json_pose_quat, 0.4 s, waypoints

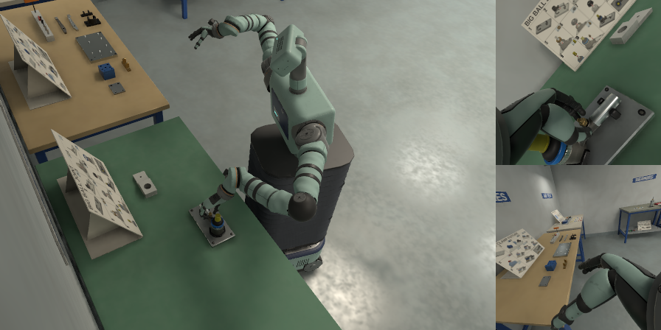R 358 -459 1148, 78 9 -62, 1 -99 -13, 81, tips 13 -10 103, 18 89 104, 3 90 105. L 462 267 879, -1 -1 -100, -98 -19 1, 21, tips 13 -22 104, 20 -56 105, 5 -56 105. Base. Camera 717 1206 2235, -25 -62 -74, -95 30 8
{"right": {"position": [0.358, -0.459, 1.148], "rotation": [0.059, -0.899, 0.022, -0.433], "gripper": 0.081, "thumb": [0.013, -0.010, 0.103], "index": [0.018, 0.089, 0.104], "middle": [0.003, 0.090, 0.105]}, "left": {"position": [0.462, 0.267, 0.879], "rotation": [0.006, 0.772, -0.635, 0.000], "gripper": 0.021, "thumb": [0.013, -0.022, 0.104], "index": [0.020, -0.056, 0.105], "middle": [0.005, -0.056, 0.105]}, "base": [0.000, 0.000, 0.000]}

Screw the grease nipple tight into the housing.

{"right": {"position": [0.358, -0.460, 1.148]}, "left": {"position": [0.462, 0.266, 0.880], "rotation": [0.000, 0.920, -0.392, 0.000], "gripper": 0.015, "thumb": [0.013, -0.028, 0.103], "index": [0.020, -0.054, 0.105], "middle": [0.005, -0.053, 0.104]}}
